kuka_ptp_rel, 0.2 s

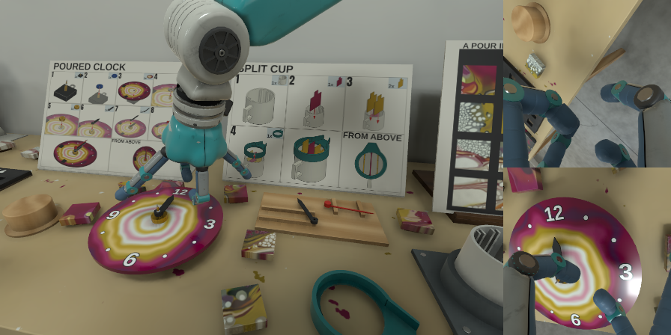R joints 88 48 -100 109 68 -56 -85, 471 -148 959, 30 7 -95, -95 12 -29, 22, tips 0 -17 111, 95 0 109, 0 18 111, -93 0 111. L joints 36 37 -31 120 36 -98 87, 481 203 1005, 50 -9 -86, -74 -57 -36, 32, tips 0 26 122, 19 0 91, 0 -20 123, -19 0 91. Torso joints 534. Base. Head -34 27. Camera 153 -50 1158, 74 -49 -45, -55 -83 0

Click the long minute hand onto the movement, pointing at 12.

R: PTP_REL {A1 -6.10, A2 6.83, A3 2.84, A4 8.95, A5 -14.62, A6 -2.28, A7 24.64}
L: PTP_REL {A1 -0.09, A2 0.12, A3 0.14, A4 0.05, A5 0.12, A6 0.07, A7 -0.07}
L: GRIP(32.0)
